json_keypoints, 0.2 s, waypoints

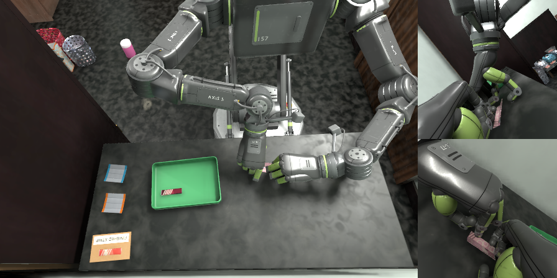R 481 -89 775, -6 3 -100, 98 -18 -7, 21, tips 17 21 107, 17 71 105, 6 44 74, -10 40 66, -21 39 59. L 508 -54 798, -2 -60 -80, 2 80 -60, 0, tips 21 -44 80, 18 -45 123, 6 -43 74, -10 -40 67, -22 -39 60. Base. Camera 754 -172 1512, -45 -8 -89, 0 100 -9
{"right": {"points": [487.8, -93.1, 895.1, 460.2, -85.8, 776.8, 500.9, -93.1, 774.1], "thumb": [16.7, 21.0, 106.6], "index": [17.1, 71.0, 105.4], "middle": [6.3, 43.8, 74.1], "ring": [-9.5, 40.0, 65.8], "little": [-21.2, 38.8, 59.5]}, "left": {"points": [510.8, 17.7, 894.7, 508.5, -45.7, 792.3, 508.1, -61.8, 804.3], "thumb": [21.1, -43.8, 80.3], "index": [17.7, -44.8, 123.5], "middle": [5.9, -43.5, 74.2], "ring": [-9.9, -40.0, 66.5], "little": [-22.4, -38.5, 59.8]}, "base": [0.0, 0.0, 0.000]}

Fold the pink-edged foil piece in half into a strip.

{"right": {"points": [487.0, -92.1, 889.7, 457.3, -85.1, 771.7, 499.3, -92.6, 768.4], "thumb": [16.8, 21.2, 106.8], "index": [16.2, 73.8, 108.9], "middle": [6.3, 43.9, 73.5], "ring": [-9.6, 40.1, 65.5], "little": [-20.8, 38.8, 59.5]}, "left": {"points": [499.0, 23.1, 903.4, 497.3, -40.4, 801.1, 497.0, -56.4, 813.0], "thumb": [21.0, -44.5, 80.2], "index": [17.6, -46.3, 123.6], "middle": [5.9, -43.5, 74.1], "ring": [-9.9, -40.0, 66.4], "little": [-22.4, -38.6, 59.7]}, "base": [0.0, -0.1, 0.000]}
